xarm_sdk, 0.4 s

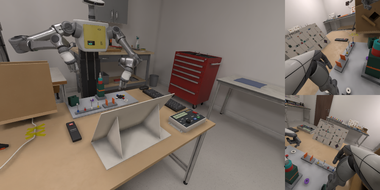R 586 -303 253, 0 26 -97, 100 0 0, 22, tips 15 24 122, 17 77 123, 7 47 80, -11 43 71. L 667 -13 123, -17 -22 -96, -81 59 0, 22, tips 15 -23 122, 17 -77 123, 7 -47 80, -11 -43 71. Base. Camera 1585 -525 557, -70 58 -42, 60 80 10
right.set_servo_cartesian([585.8, -303.5, 253.3, 179.8, -14.9, 90.1])
right.set_gripper_position(180)
right.move_thumb(15.4, 24.0, 121.7)
right.move_index(17.0, 77.3, 123.4)
right.move_middle(6.7, 47.1, 80.0)
right.move_ring(-10.8, 43.4, 71.0)
left.set_servo_cartesian([667.2, -12.9, 122.6, 179.8, -16.1, -126.0])
left.set_gripper_position(184)
left.move_thumb(15.3, -23.4, 121.7)
left.move_index(17.0, -77.3, 123.3)
left.move_middle(6.8, -46.8, 79.9)
left.move_ring(-10.7, -43.4, 71.3)
base.move(0.0, 0.0, 0.0)

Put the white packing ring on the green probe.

right.set_servo_cartesian([585.9, -303.6, 253.2, 179.8, -14.9, 90.1])
right.set_gripper_position(184)
right.move_thumb(15.8, 23.8, 121.7)
right.move_index(16.5, 77.4, 123.4)
right.move_middle(6.7, 47.5, 79.3)
right.move_ring(-10.8, 43.3, 70.5)
left.set_servo_cartesian([712.1, 39.2, 76.9, 179.9, -16.0, -120.3])
left.set_gripper_position(185)
left.move_thumb(14.9, -24.1, 121.7)
left.move_index(16.7, -76.7, 123.3)
left.move_middle(6.8, -47.0, 79.6)
left.move_ring(-11.0, -43.3, 70.7)
base.move(0.0, 0.1, 0.0)
